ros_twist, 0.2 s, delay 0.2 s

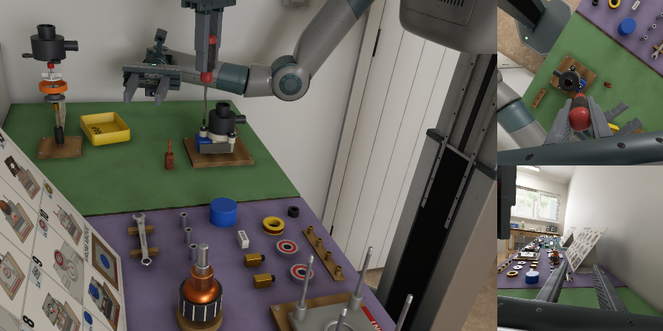R 655 -155 154, 26 97 0, 97 -26 0, 50. L 517 -184 216, 0 0 -100, 73 68 0, 29. Base. Camera 734 712 484, -31 -82 -48, -95 30 10

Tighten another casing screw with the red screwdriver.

right_twist: {linear: {x: 0.000, y: 0.000, z: 0.000}, angular: {x: 0.00, y: 0.00, z: 0.00}}
right_gripper: {position: 0.050}
left_twist: {linear: {x: 0.003, y: 0.006, z: 0.000}, angular: {x: 0.01, y: -0.04, z: 2.12}}
left_gripper: {position: 0.000}
cmd_vel: {linear: {x: 0.000, y: 0.000}, angular: {z: 0.00}}
